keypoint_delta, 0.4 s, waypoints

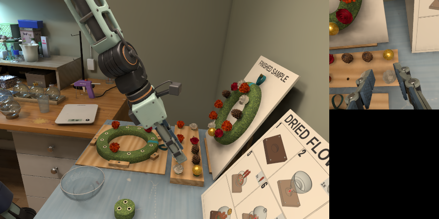R 59 337 508, 54 84 7, 12 1 -99, 40. Camera 410, 3 40 92, 100 -7 0

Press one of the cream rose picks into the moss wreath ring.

R502512501504498494499498493
